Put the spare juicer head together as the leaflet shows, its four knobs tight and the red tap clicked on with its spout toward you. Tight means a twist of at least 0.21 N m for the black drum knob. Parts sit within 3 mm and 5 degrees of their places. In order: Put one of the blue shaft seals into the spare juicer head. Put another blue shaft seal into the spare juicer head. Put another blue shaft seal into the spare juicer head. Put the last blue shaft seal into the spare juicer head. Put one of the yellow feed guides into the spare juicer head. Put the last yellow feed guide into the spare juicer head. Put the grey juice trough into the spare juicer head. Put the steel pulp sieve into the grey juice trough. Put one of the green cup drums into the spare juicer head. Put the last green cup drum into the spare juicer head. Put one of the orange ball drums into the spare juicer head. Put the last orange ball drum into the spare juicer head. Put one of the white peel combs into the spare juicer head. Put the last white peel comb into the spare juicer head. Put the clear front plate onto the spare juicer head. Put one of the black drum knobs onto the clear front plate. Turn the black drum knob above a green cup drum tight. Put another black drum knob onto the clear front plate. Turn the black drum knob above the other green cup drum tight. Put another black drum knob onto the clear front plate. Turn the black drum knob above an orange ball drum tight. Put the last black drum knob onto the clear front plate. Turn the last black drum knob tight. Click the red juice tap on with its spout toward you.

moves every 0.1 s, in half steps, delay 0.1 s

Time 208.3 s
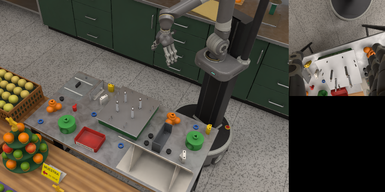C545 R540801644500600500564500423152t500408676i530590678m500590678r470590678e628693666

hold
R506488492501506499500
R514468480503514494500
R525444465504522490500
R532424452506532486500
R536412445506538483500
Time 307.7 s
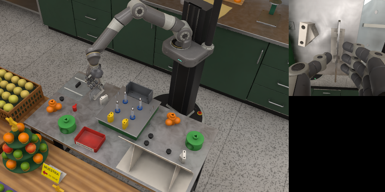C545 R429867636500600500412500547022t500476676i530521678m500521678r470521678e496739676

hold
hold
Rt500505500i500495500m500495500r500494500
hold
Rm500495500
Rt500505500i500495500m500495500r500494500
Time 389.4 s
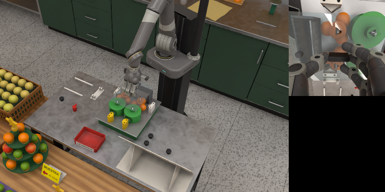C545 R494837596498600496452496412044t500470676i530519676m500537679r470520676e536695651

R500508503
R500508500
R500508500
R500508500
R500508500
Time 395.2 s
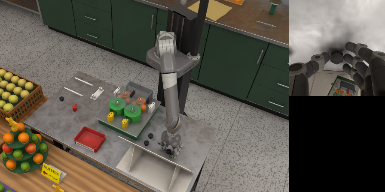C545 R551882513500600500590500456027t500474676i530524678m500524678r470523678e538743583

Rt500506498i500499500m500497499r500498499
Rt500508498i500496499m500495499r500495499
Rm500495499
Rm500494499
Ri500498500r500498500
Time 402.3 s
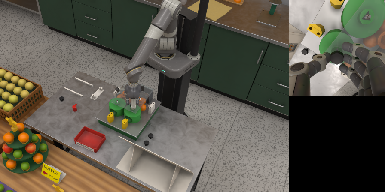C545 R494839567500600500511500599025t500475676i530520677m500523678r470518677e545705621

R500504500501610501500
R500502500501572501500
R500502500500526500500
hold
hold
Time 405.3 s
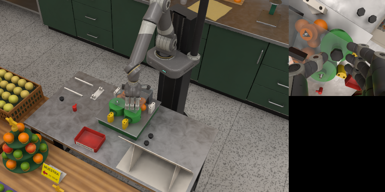C545 R494837567500600500516500401041t500467676i530531678m500531678r470531678e527701633

R501500501500398500500
R500500500500398500500
R500500500501400499500
R500500500501400499500
R499500501500416500500
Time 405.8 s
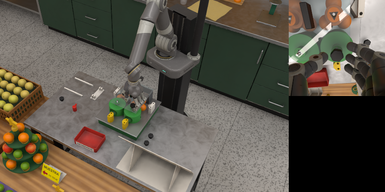C545 R494836567500600501591500459041t500467676i530531678m500531678r470531678e522702635

R499500501500456500500
R500500500
hold
hold
R501506501t500506500i500494500m500493500r500494500
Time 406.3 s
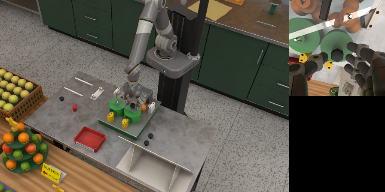C545 R494836567500600501597500477041t500467676i530531678m500531678r470531678e521702636

R501512501t500501500i500500501m500499500r500500501
R500514500500502500500t500504500i500499500m500498500r500498500
R499512499500504500500t500504500i500495500m500495500r500495500
R500506500500510500500m500495500
R499500501500522500500t500504500i500495500m500495500
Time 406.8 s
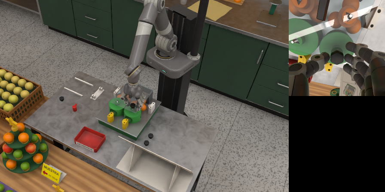C545 R494840567500600501596500473029t500472675i530525678m500525678r470525678e520703634

R499500501500556500500t500504500i500495500m500495500r500495500
R500500500499590501500t500499500i500499500m500499499r500499500
R500500500499602501500t500502500m500497499
R499500499500604500500t500505498i500499499m500496498r500499499
R499500499500606500500t500507498i500498499m500495499r500498499e523500489
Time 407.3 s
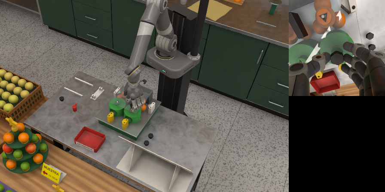C545 R494840567500600501548500412027t500474676i530522678m500525678r470522678e524702632

R499500499500606500500
R500498500500604500500t500507498i500497499m500494498r500497499
R499500499500604500500m500494499
R499500499499606501500
R499500499499606501500
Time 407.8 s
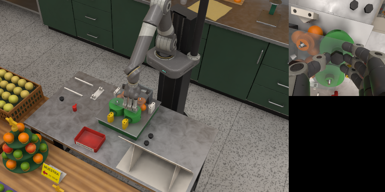C545 R494840567500600500450500413026t500475675i530519677m500524678r470519677e529702630

R497500500500604500500
R497500500500606500500
R497500500500606500500
R499500501500604500500
R499500501500604500500
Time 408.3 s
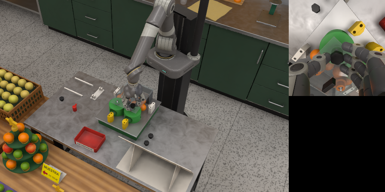C545 R494840567500600500400500497026t500475675i530519677m500524679r470519677e534703627

R499500501501606501500
R499500501501606501500
R499500501500604500500e529506484
R499500501500606500500
R499500501500608500500
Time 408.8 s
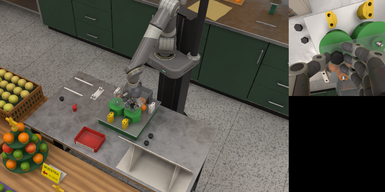C545 R494840567500600500446500584026t500475675i530519677m500524679r470519677e541704623

R499500501500610500500m500494498
R499500501500610500500
R500500503500610500500
R501500501500610500500
R500500500500600500500
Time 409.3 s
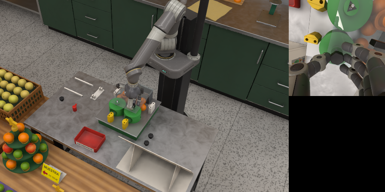C545 R494840567500600500547500588026t500475675i530519677m500524678r470519677e550707618

R500500500501558501500
R501500501501518501500
R501500501500502500500t500505499i500500501r500500501
Rt500503499i500502501m500495499r500501501
Rt500502499i500501500m500497499
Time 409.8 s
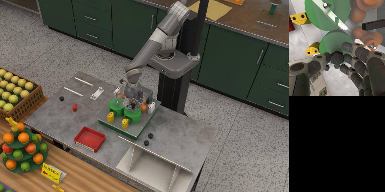C545 R494840567500600500569500573026t500475676i530520677m500524679r470519677e552708616

R500496500t500501500m500499500r500500499
R500494500500498500500t500499500m500501500r500500499
R500490500500492500500t500498500i500502500m500502500r500502500
R500488500500476500500t500497500i500503500m500503500r500504500
R500488500500438500500t500496499i500506500m500505499r500506500
R500492500500404500500t500495500i500508501m500505500r500509501
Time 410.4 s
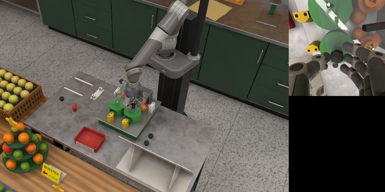C545 R494838567500600500556500583032t500472676i530522677m500527679r470521677e550706619

R499496501500392500500i500508501r500508501
R499498501500390500500t500497500m500502500
R500498500500392500500
R500500500500394500500
R500500500501394499500r500501500
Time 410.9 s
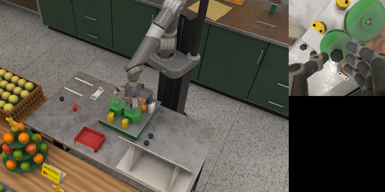C545 R494837567499600500458499591040t500468675i530530678m500531678r470530678e542703625

R500500500501394499500i500501500
R499500501499394499500
R500500503499396499500
R501498501500396500500
R500498500500394500500
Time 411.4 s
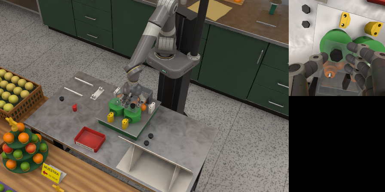C545 R494837567500600500401500511041t500467675i530531678m500531678r470531678e536702628

R500500500501394499500
R500500500501396499500
R500500500500396500500
R500500500500398500500
R499500501500400500500
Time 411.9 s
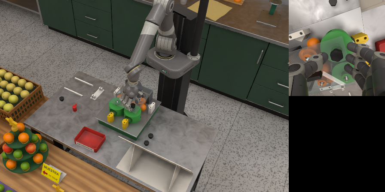C545 R494837567500600500439500421041t500467675i530531678m500531678r470531678e531701631

R497500500500400500500
R500500500501398499500
R500500500501398499500
R500500500500400500500
R500500500500400500500
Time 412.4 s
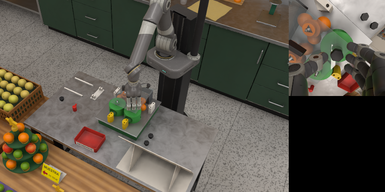C545 R494837567500600501532501405041t500467675i530531678m500531678r470531678e527701633

R500500500500400500500
R500500500500400500500
R500500500501400499500
R500500500501428499500
R500500500500468500500
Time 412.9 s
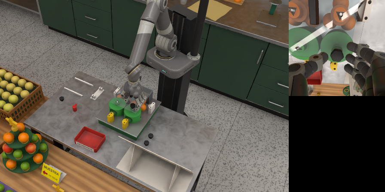C545 R494837567500600501595500470041t500467675i530531678m500531678r470531678e523702635

hold
hold
R499502501m500499499
R499506501t500508500i500492500m500490499r500492500
R500512500t500501500i500500501m500499500r500500501
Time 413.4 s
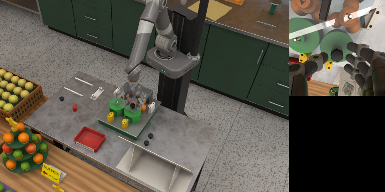C545 R494837567500600501597500477040t500467675i530531678m500531678r470531678e522702635

R500514500500502500500t500504499i500499500m500498500r500499500e502504490
R500512500500504500500t500504500i500495500m500496500r500495500e503502492
R500506500500510500500i500495500m500496500r500495500e503500494
R500500500500522500500t500503501i500495500m500496500
R500498500500556500500t500503501i500496500m500501500r500496500
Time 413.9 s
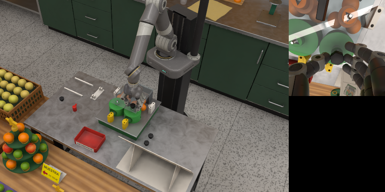C545 R494840567500600501596500471029t500474675i530524678m500525678r470524678e523703633

R500500500500590500500t500501500i500499500m500499500r500499500
R500500500499602501500t500504498i500499499m500497499r500498499
R500500500499604501500t500506498i500498499m500494499r500498499
R500500500500606500500t500506498
R499500499500606500500t500507498i500497499m500493498r500498499
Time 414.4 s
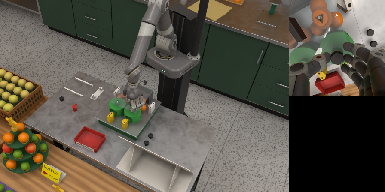C545 R494840568500600500539500408028t500475675i530522677m500526678r470521677e527702631

R499500499500606500500r500498500
R500500500500604500500i500498500
R499500499500604500500
R499500499499606501500m500494499
R499500499499606501500
